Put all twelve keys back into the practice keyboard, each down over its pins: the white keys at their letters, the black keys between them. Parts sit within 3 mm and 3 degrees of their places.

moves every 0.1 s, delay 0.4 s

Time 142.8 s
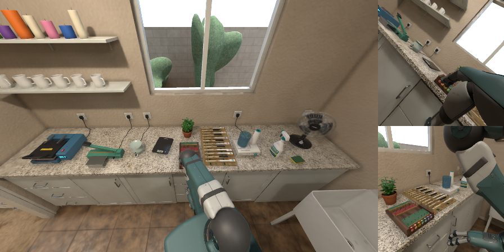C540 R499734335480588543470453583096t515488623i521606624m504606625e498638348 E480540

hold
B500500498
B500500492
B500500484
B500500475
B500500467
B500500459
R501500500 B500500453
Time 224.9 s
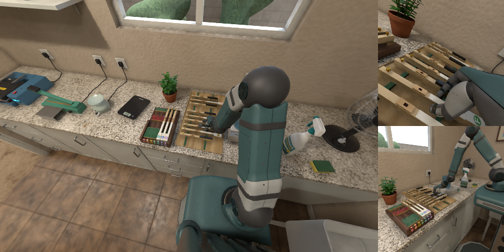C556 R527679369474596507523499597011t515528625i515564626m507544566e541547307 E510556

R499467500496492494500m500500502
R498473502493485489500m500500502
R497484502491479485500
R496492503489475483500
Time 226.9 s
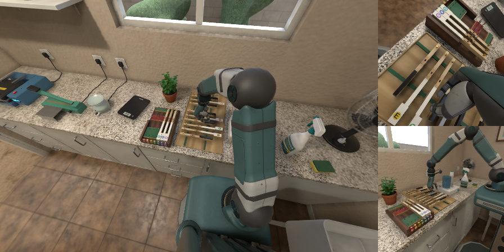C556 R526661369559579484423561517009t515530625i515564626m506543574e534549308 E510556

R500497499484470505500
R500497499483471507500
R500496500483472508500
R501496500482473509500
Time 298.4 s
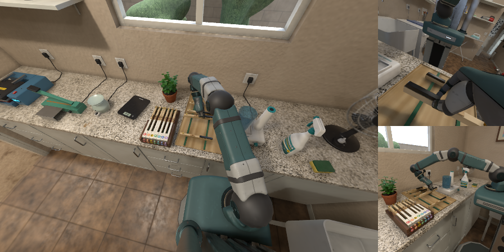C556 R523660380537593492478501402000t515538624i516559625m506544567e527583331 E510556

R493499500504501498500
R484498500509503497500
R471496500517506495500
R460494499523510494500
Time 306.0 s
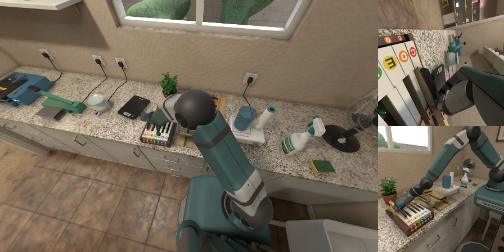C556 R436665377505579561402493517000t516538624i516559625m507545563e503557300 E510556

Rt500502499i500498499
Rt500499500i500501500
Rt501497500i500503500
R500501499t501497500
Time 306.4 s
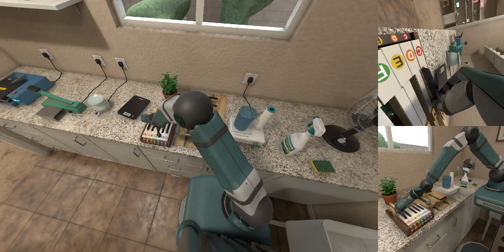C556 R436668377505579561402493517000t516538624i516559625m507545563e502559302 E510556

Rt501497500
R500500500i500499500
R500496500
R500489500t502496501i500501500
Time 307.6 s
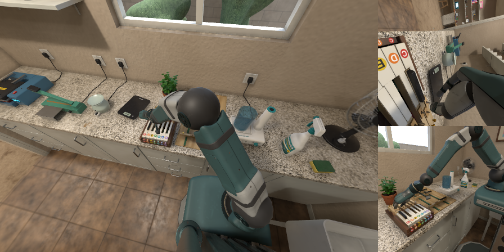C556 R436658377505579561402493517008t516531624i516563625m507544566e505553298 E510556

R501500500
R507500500499499496500m499500502
R515500500498497490500
R528499499495494482500
R539499498492491476500
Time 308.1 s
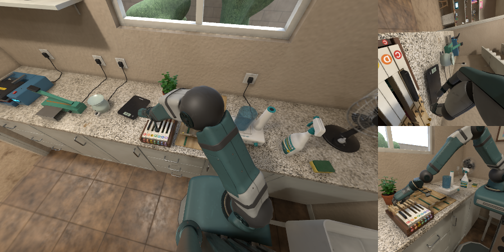C556 R436655377505579560402493517008t515530624i515564625m507543572e506552297 E510556

R546499496490488472500
R549500495487486472500
R550500493484485472500
R550499492482484474500
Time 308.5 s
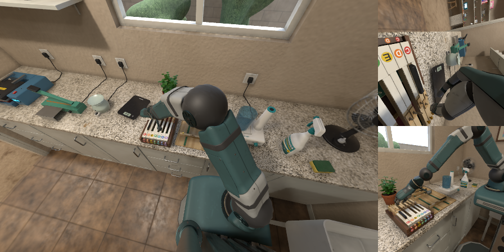C556 R442655376513580558401507513008t515530624i515564625m506543574e509550296 E510556

R549500490481483477500
R549500489479482479500
R548500487477482481500
R546500485475482484500
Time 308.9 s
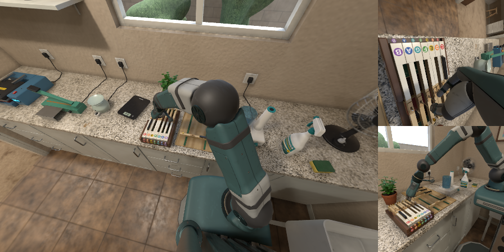C556 R462655374534580550411544490008t515530624i516564625m506543574e513548297 E510556

R544500483473482486500
R543499482472482489500
R541500480471483492500
R539501479469484494500
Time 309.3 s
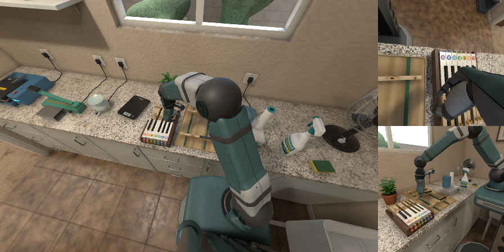C556 R482655369547580538434560455008t515530624i516564625m506543574e516550301 E510556

R537502478469486497500
R533505479470488499500
R526514482476491501500
R518524487482494501500
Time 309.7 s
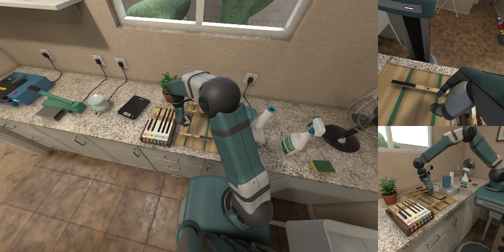C556 R501655361552583520459544420008t515530624i516564625m506543574e518554308 E510556

R509526492490497500500
R502522497
R500512499
hold
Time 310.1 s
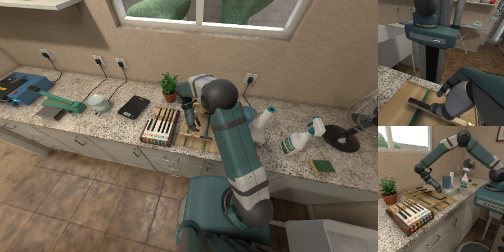C556 R514657352552585495476509403008t515530624i516564625m506543574e520561316 E510556

R500501500500500500500
hold
hold
R500504500
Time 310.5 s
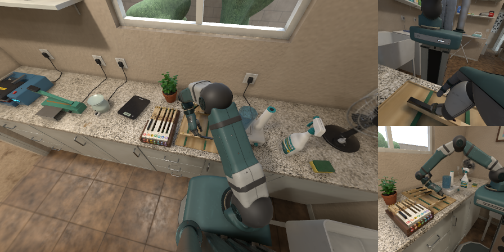C556 R517666350552585489478500402008t515530624i516564625m506543574e519567320 E510556

R501509500
R500515500
R500518500
R500519500
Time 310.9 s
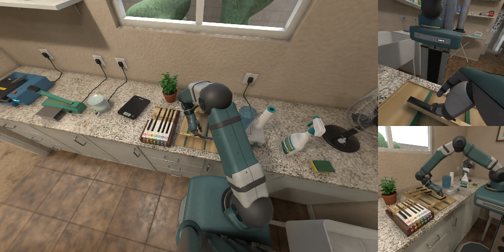C556 R517666350552585488478500402008t515530624i516564625m506543574e519568320 E510556

R500517500
R501512499
R500507500
R500503500
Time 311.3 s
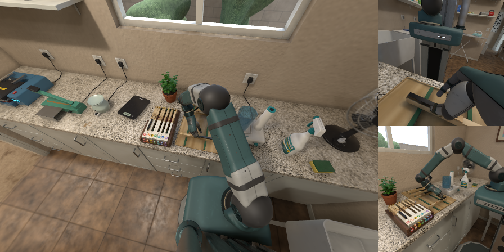C556 R516672350552585488478500402008t515530624i516564625m506543574e518571322 E510556

hold
hold
Rt500504500i500495500
hold
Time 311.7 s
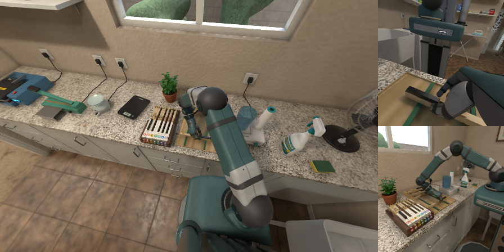C556 R517677349552585488478500402008t515530624i516564625m506543574e518574324 E510556

Rt500504500i500495500
Rt500504500i501495500
Ri501495500
Rt500500499i500498500
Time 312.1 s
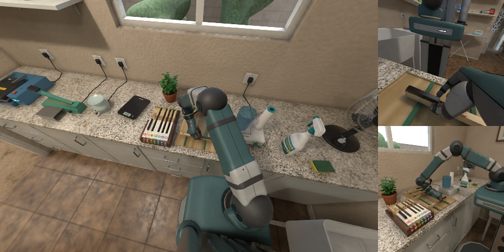C556 R516677350552585489478500402006t515532624i516561626m506543574e518574324 E510556

Rt500504499i500495498m500500499
Rt501508497i501492496m501500497
Rt501511497i502491496
Rm500500497
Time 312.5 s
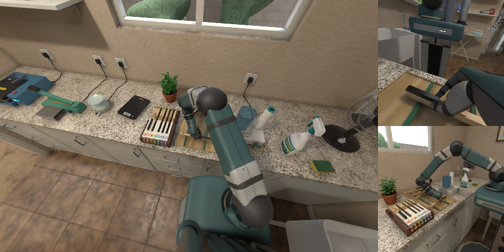C556 R516677350552585489478500402001t515534625i516557626m506543574e518574324 E510556

R500495500m500500497
R500486500i501491497m500500497
R500472500m500500497
R501457500
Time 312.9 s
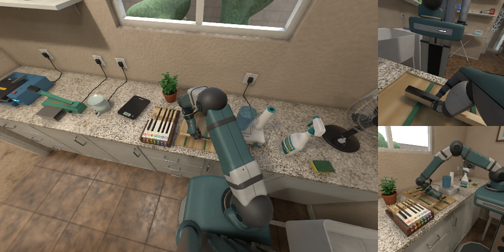C556 R517677350552585489478500402000t515535624i516556625m507543571e518574324 E510556

R501455499m500500497
R500464499
R500478500
Rm500500497
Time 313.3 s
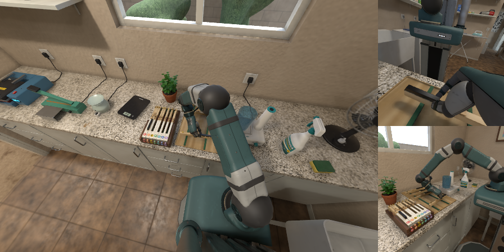C556 R516669349552585489478500402000t515535624i516556625m506544568e519571322 E510556

hold
hold
Rm500501499
R497499501502501499500
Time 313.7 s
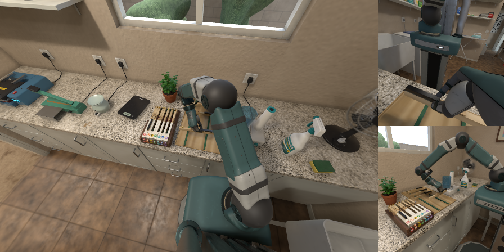C556 R517656350552585489478500402000t515535624i516556625m507544566e521562317 E510556

R493498502506502499500
R484496505514504498500
R475494508521507498500
R467493510527510498500
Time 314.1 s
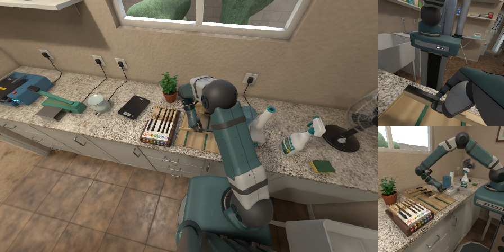C556 R517656350552585489478500402000t515535624i516556625m507544563e521562317 E510556

R463493510529513500500
R460492509530515503500
R459491509529516506500
R459491508527517509500
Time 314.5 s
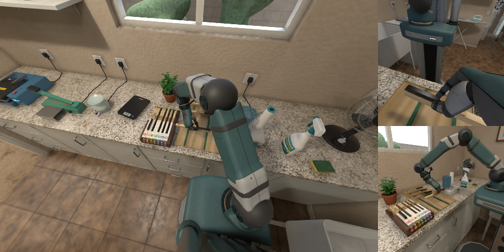C556 R509655353554584504471523407000t515535624i516556625m507545563e519558313 E510556

R459492506526518512500
R458492504524519515500
R456491503522519517500
R455491501520519520500
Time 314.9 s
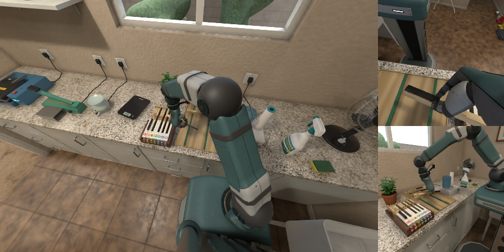C556 R491651357554580526451554432000t515535624i516556625m507545563e516550302 E510556

R454492498518518522500
R453492495516517525500
R452491493514516527500t502510497
R453492491511515528500
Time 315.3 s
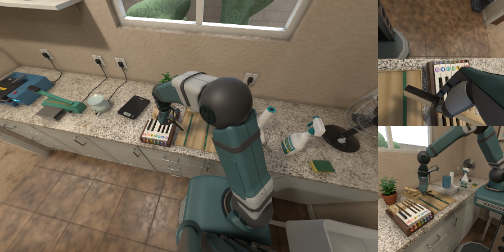C556 R473648359545580539425558468000t515535624i516556625m507545563e516544293 E510556

R455492490509513529500
R463494490506510525500
R474495491503507518500
R485498494502504511500
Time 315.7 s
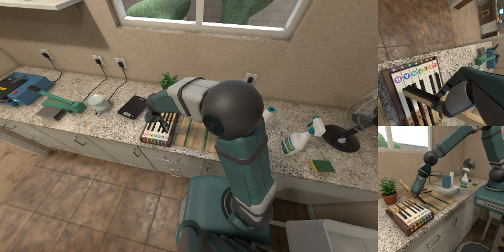C556 R453644358527584547405531499000t515535624i516556625m507545563e517540285 E510556

R493499497501501505500
hold
hold
hold
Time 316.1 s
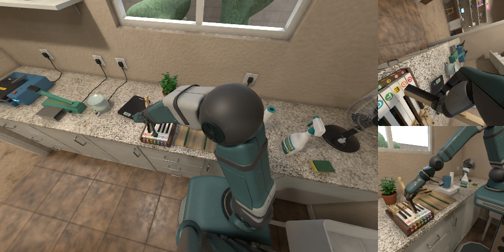C556 R439642355507586551401500514000t515535624i516556625m507545563e516539282 E510556

R500505501
R501510502
R501516506502499499500
R502520511503499499500
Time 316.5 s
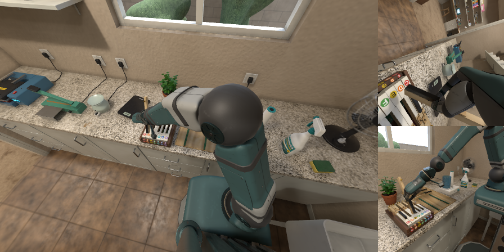C556 R438642354505586551401498514000t515535624i516556625m507545563e515539282 E510556

R502520517504500499500
R503519522504500500500
R503518524505500500500
R504521524505500499500
